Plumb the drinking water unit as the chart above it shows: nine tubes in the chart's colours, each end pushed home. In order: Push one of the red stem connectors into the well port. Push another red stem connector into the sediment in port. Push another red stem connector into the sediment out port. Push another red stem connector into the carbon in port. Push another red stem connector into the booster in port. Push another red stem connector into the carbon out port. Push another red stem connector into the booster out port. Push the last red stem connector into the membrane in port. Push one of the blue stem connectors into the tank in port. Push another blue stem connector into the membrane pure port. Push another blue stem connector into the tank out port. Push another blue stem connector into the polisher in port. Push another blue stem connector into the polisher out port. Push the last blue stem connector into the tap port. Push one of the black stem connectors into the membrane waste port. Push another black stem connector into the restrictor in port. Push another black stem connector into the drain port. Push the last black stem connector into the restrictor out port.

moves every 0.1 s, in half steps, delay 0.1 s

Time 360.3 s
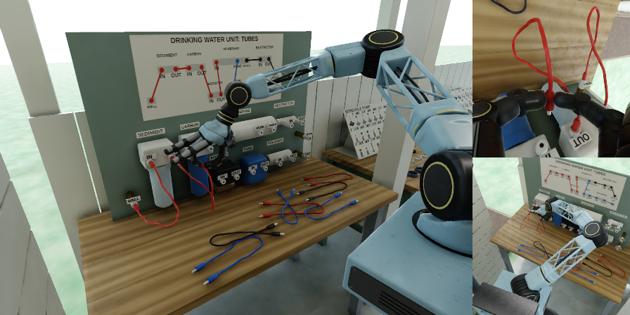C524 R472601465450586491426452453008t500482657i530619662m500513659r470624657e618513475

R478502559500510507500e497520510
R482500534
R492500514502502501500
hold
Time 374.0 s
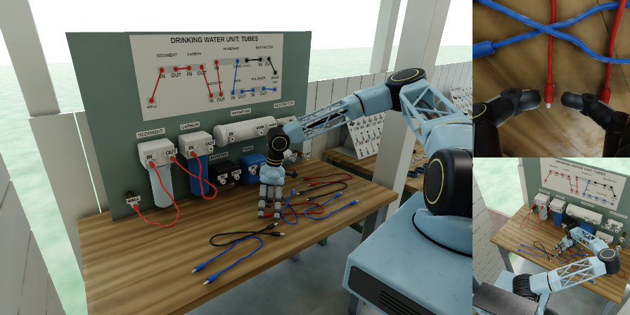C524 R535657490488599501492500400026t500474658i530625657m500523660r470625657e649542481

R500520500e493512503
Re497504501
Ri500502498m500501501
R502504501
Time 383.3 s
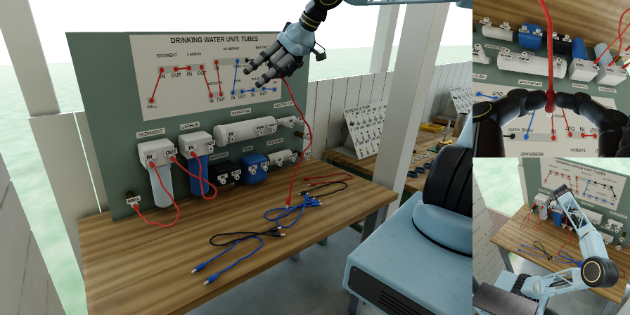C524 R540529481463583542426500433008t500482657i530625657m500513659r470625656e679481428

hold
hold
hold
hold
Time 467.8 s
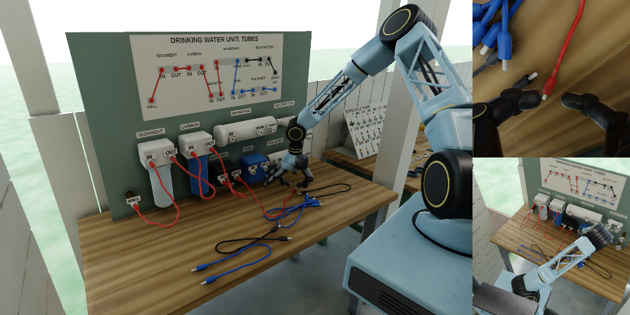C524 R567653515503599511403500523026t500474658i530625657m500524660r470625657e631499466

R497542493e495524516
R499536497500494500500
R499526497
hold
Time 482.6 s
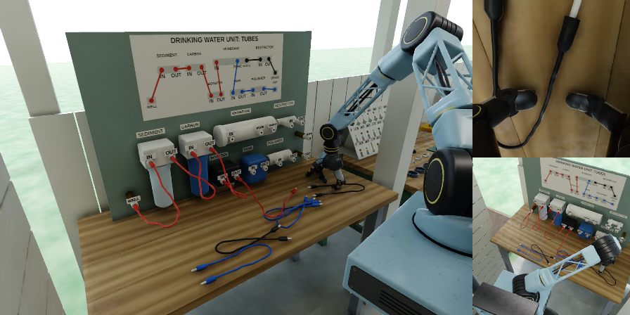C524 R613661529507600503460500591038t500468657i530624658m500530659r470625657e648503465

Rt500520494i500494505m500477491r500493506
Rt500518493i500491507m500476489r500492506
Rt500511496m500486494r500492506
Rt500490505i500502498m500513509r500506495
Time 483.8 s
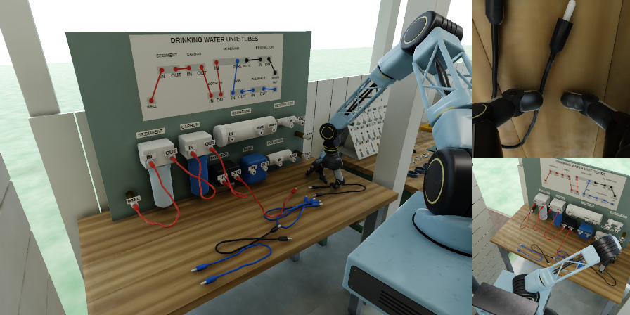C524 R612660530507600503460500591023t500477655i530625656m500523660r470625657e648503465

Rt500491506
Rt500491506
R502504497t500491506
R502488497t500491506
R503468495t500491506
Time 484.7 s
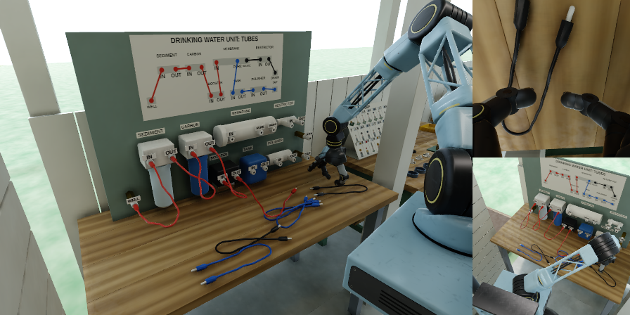C524 R615651524507600504460500591030t500470660i530624657m500523660r470625657e650494458

R513486471
R505494489
hold
hold
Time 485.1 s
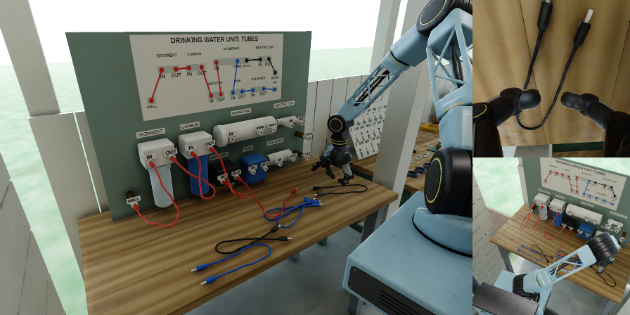C524 R616649520507600503460500591026t500474658i530624657m500523660r470625657e651491455

hold
hold
R478498498500496500500
R451496496500490500500
R421496492501476498500
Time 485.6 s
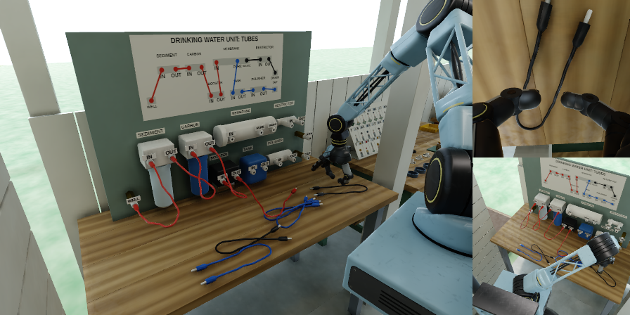C524 R615649520507600503459500591026t500474658i530624657m500523660r470625657e651491456

R409498487502464497500e457500514
R401500482502456497500
R401500478501454498500
R400498477501454498500
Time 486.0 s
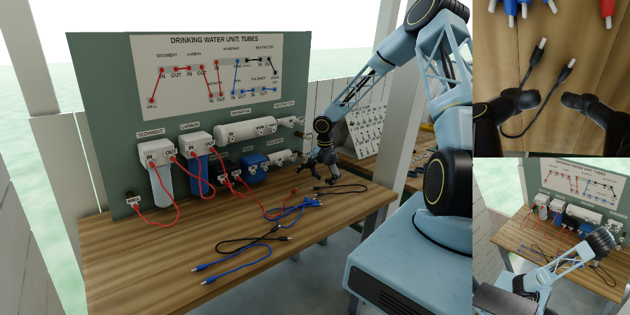C524 R598649518508600506440500580026t500474658i530624657m500523660r470625657e642491458

R402498476501454498500e456502511
R404496481503458499500e459508513
R413496494503464499500
R435498514502478501500
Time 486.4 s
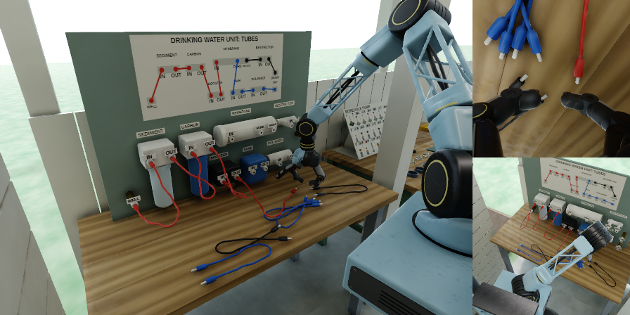C524 R578648513506599509418500557026t500474658i530624657m500523660r470625657e633491461

R457500528500490500500
R481500524
hold
hold
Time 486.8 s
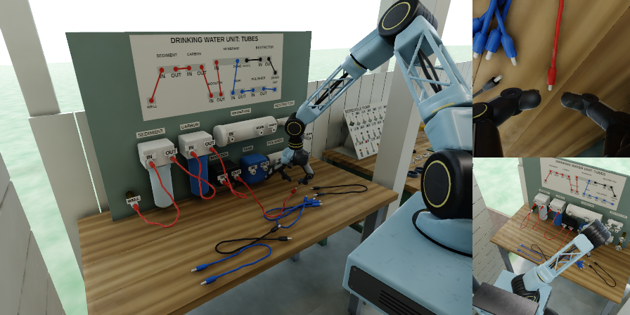C524 R568648517506599510412501547026t500474658i530624657m500523660r470625657e628495464

hold
hold
hold
hold
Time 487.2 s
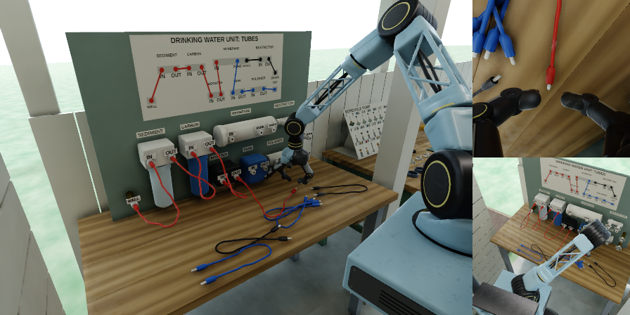C524 R568648517506599510412500548026t500474658i530624657m500523660r470625657e628495464

R504500500
hold
hold
hold
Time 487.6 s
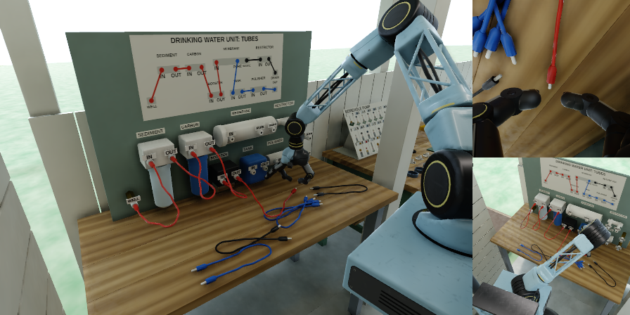C524 R569648517506599510412500548026t500474658i530624657m500523660r470625657e628494463

R492520493500506500500
R488542486500510500500e479520515
R486554485500510500500
R492548490500508500500
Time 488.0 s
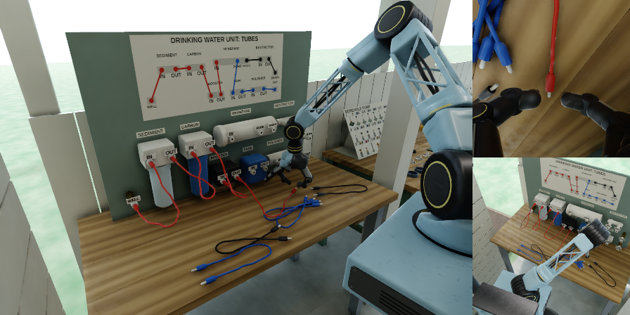C524 R567653515506599510414500552026t500474658i530624657m500523660r470625657e626496465

R498540496
R497534498
R498522499
hold
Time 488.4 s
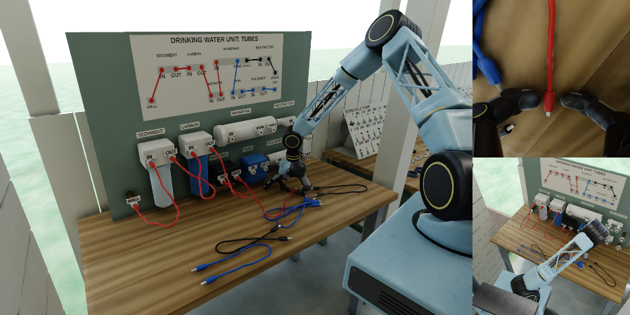C524 R566661515506599510416500554025t500474657i530625657m500523659r470625657e622501468

hold
hold
hold
Rm500501502
Rt500500501
Rm500502502
hold
hold
hold
hold
Rt500499502m500503503
hold
hold
hold
hold
hold
Rm500504503
Rt500498502
hold
hold
hold
Rm500505503
hold
hold
hold
hold
Rt500497502
Rm500506503
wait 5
Rm500506503
hold
hold
hold
Rm500506503
Rt500496502
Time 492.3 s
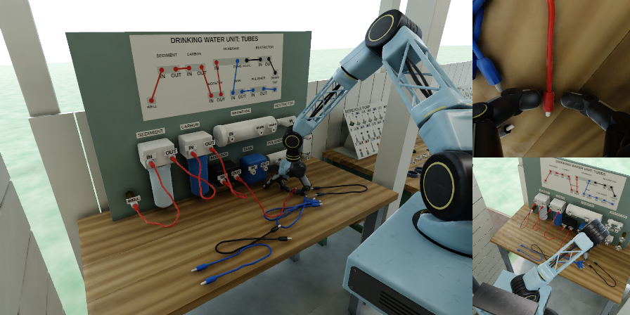C524 R566661515506599510416500554026t500474658i530625657m500524660r470625657e622501468

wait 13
Rt500498501
hold
hold
R501504498t500498502
R501502498
hold
R498502499
Rm500504503
Rt500499501
Rm500503502
hold
Rm500502502
Rt500501500
hold
Ri500502499r500502498
hold
hold
Rr500502498
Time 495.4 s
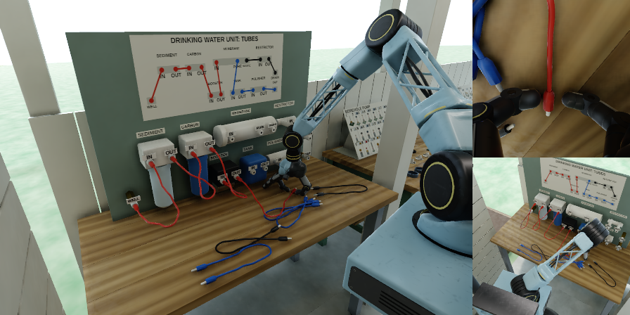C524 R566660515506599510416500554028t500473659i530626655m500525661r470625656e622501468

Rt500499500
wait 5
Rt500501499i500498502m500499499r500499500
hold
Rm500498499r500501499
Rt500501500r500505496
R502500501r500505496
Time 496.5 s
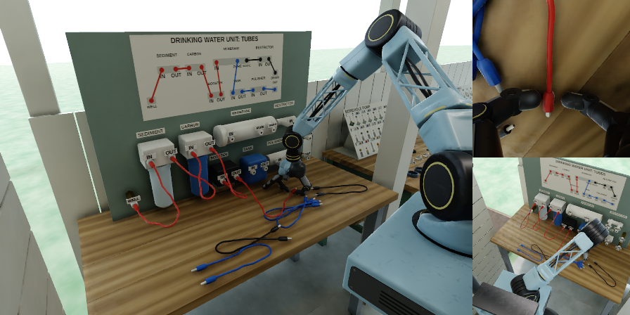C524 R566661514506599510416500554026t500474658i530625657m500523660r470621660e622501468

Rr500502498
hold
hold
Rm500501500r500502498
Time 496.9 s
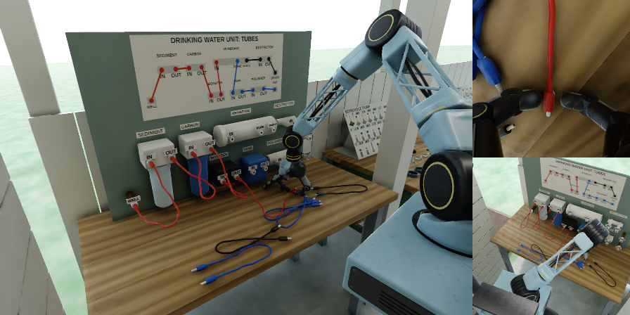C524 R566661515506599510416500554025t500475658i530625657m500523660r470622659e622501468

Rr500503497
R498502499
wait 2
R498502499m500500501
Ri500501499
R498498499t500499501i500500499
R500484500i500499500
R501468503i500500499e516484489
R503454507i500501500
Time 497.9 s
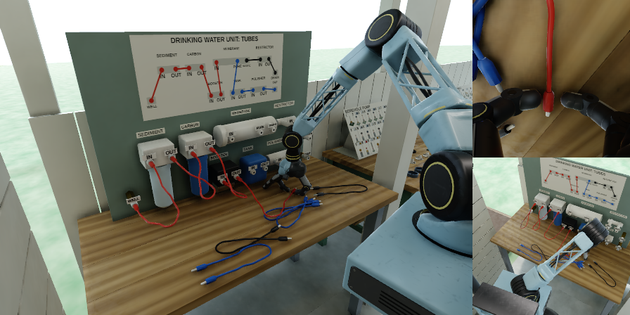C524 R566660514506599510416500554025t500475658i530624657m500523660r470622659e622500468

R506452509
R507454511
R505462510
R506480506
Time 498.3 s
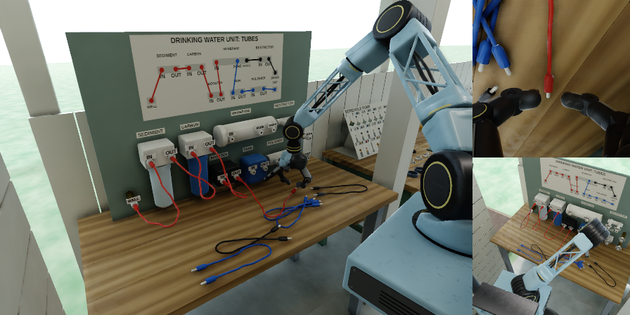C524 R567650516506599510416500554026t500474658i530625656m500523660r470622659e625496464

R502492504
hold
R500500500
hold
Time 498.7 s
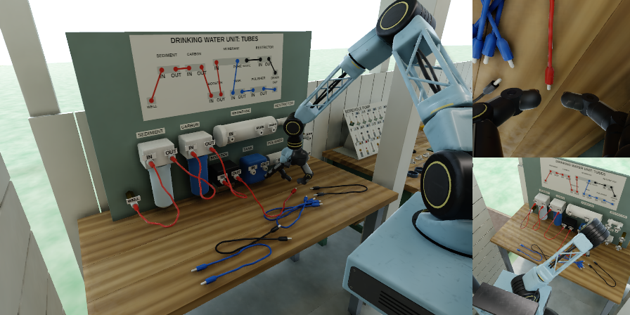C524 R568648517506599510416500554026t500474658i530624657m500523660r470622659e627494463

hold
R495520492
R492542486e490520517
R489554484
R495550490
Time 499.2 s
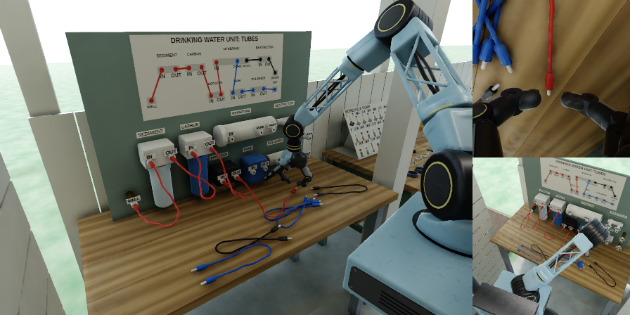C524 R567652516506599510416500554026t500474658i530624657m500523660r470622659e625496465

R499542495502498501500
R499534497
R503520499
hold
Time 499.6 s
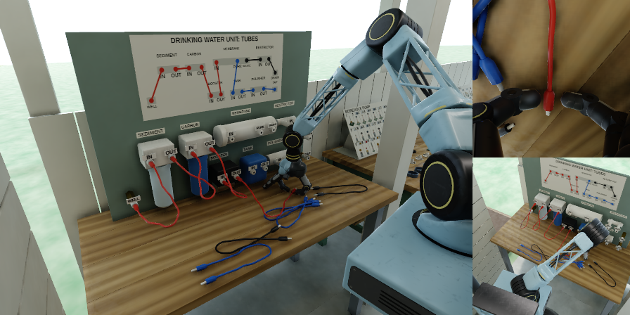C524 R566661514506599510415500553025t500474658i530624657m500523660r470622659e622501468

R500506500
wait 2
Rt500503500m500497500r500503497
Rt500504500m500495500
hold
Rt500503501m500496501r500503497
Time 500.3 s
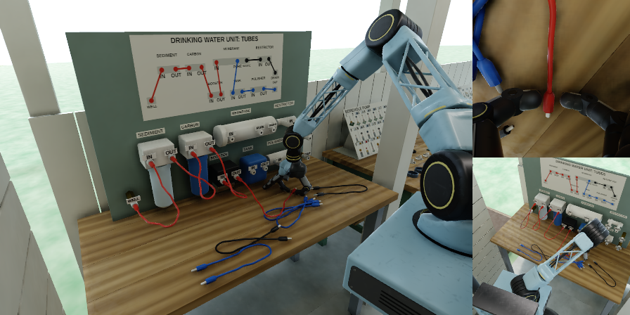C524 R566661514506599510415499553021t500476657i530624657m500521659r470622660e622501468

Rm500496501
Rt500502501m500496501
Rt500503501m500496501
Rt500499501m500500501
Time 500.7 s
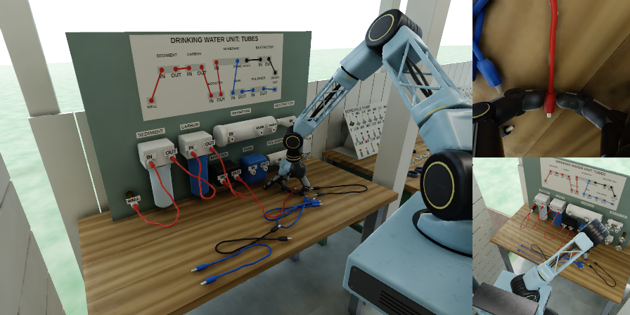C524 R566661514506599510415499553013t500479657i530624657m500516660r470621660e622501468

Rt500504498i500499501m500492496r500502498
Rt500510494i500495504m500482489r500498501
Rt500515492i500491507m500476484r500495504
R502502501500502500500m500478486r500494505
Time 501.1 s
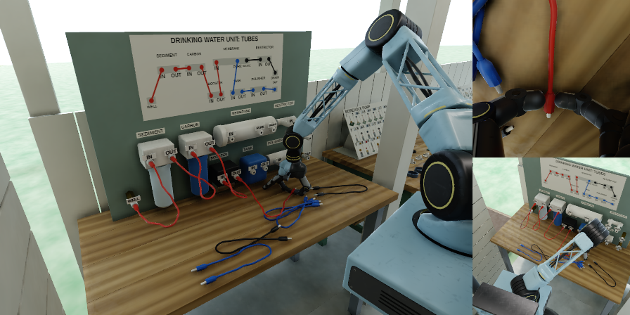C524 R566661514506599510415499553010t500480656i530624658m500513659r470619662e622501468

Rt500515493m500477486r500495504
Ri500492506r500495504
Rm500476485
Ri500492506r500495503
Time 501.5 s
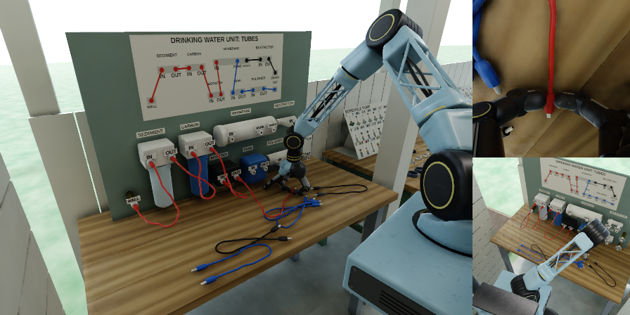C524 R566661514504599511416498554008t500482656i530620660m500513659r470613667e622501468

R503504499498500496500
Ri500492506r500495503
Rr500492505
Ri500507494r500507495
Ri500512489r500514489
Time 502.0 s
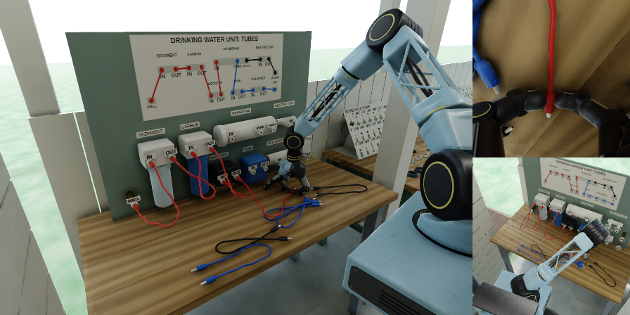C524 R566661514504599511416497554008t500482656i530620661m500513659r470611668e622501468

Ri500512489r500514488
Rr500511490
Ri500499501r500505495
Rr500503497
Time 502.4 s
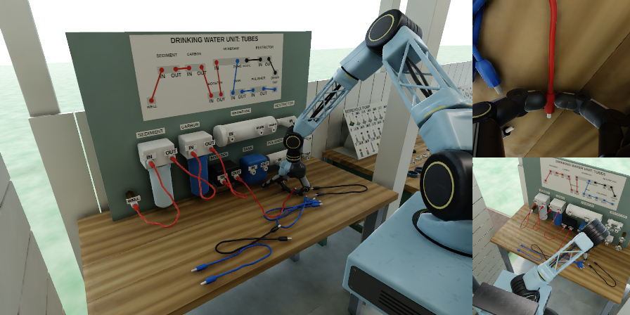C524 R566661514505599510416499554008t500482656i530631650m500513659r470624657e622501468

Rr500501499
hold
hold
hold
R507480488
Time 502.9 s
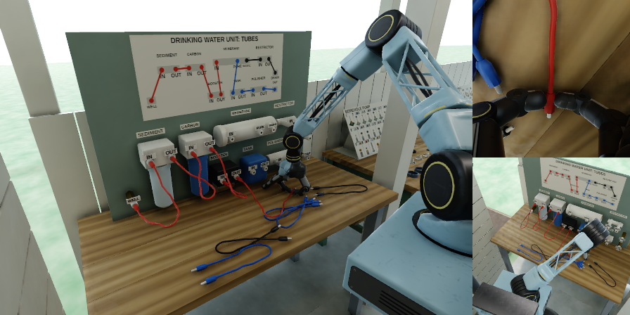C524 R566661514506599510416499554008t500482656i530627655m500513659r470624658e622501469

R510456476500498500500
R501428468502490504500e527444460
R483420466502482504500e529444457
R458420472503472507500
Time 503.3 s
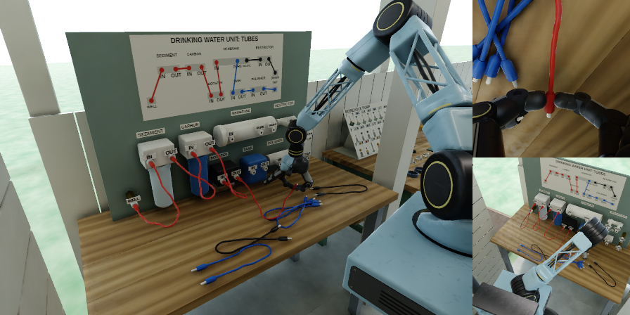C524 R566649509503599512412497548008t500482656i530627655m500513659r470624658e626491461

R436424478504464509500
R422428483503458514500
R419430486502456513500e532492489
R421430487501456514500
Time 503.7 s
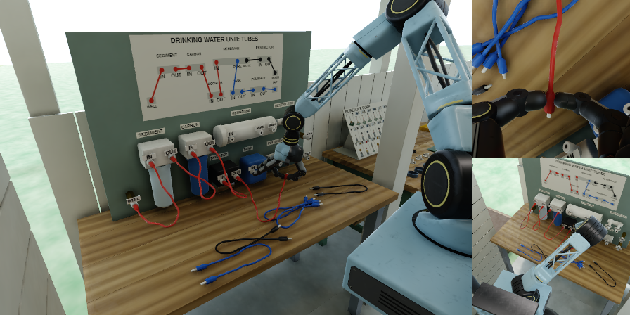C524 R551634505492599514403489522008t500482656i530627655m500513659r470624658e630485456

R423428488501456514500
R424424487500458516500
R423422484498458515500e545522511
R425424481498458515500e543530517
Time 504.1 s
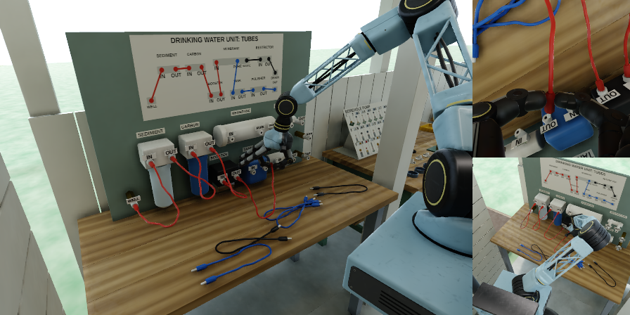C524 R537621502480597511402481496008t500482656i530627655m500513659r470624658e635486455

R426426479496458514500
R426428476496458514500
R424430475494458513500
R425438480494460513500
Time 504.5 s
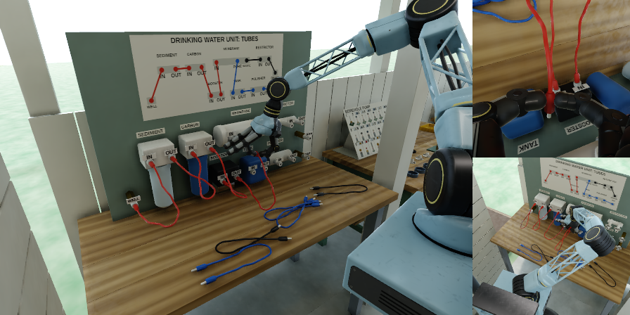C524 R522606497470595502410472467008t500482656i530627655m500513659r470624658e641491459

R426446490494466510500e488554539
R440466510496478507500e477548538
R456482527498488503500
R477494523
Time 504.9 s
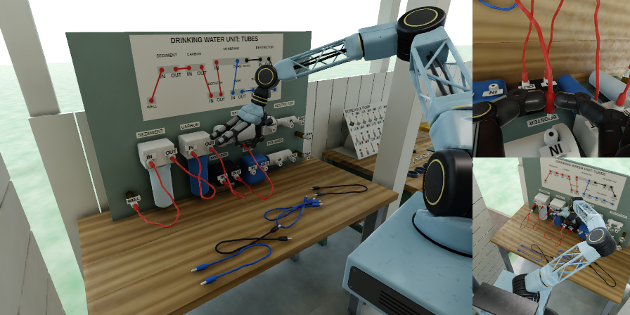C524 R508596498465593492420466450008t500482656i530627655m500513659r470624658e638502467

R490500508
hold
hold
hold
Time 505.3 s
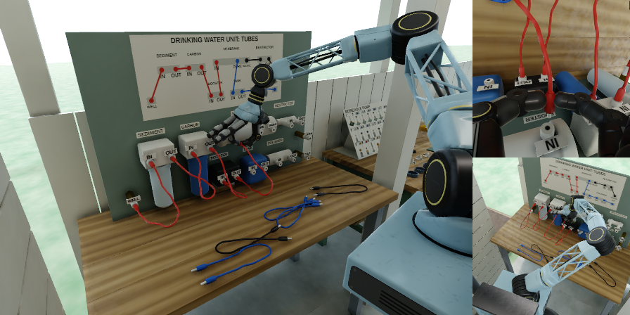C524 R507596499465593492421466450008t500482656i530627655m500513659r470624658e637503468

R493498512
R485496524500502500500
R484498526
R489500522498502499500
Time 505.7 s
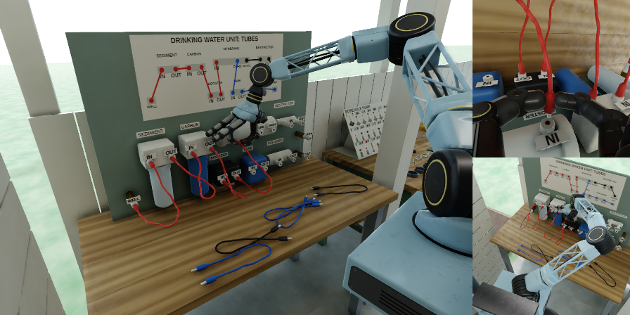C524 R504595502465593492420466450008t500482656i530627655m500513659r470624658e634504469

R495500516
R493500515
R495500509
R496500502
